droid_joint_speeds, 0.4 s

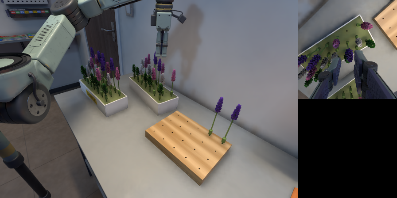R joints -51 116 75 84 64 106 -2, 733 26 269, 0 0 -100, -63 -78 0, 23. Torso joints 613. Base. Camera 297 -447 461, 52 64 -56, 79 -61 2

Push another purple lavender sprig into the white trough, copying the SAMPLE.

[0.28, 0.13, 0.02, -0.10, -0.12, 0.02, -0.36, 0.78, 0.000, 0.000, 0.000, 0.000]
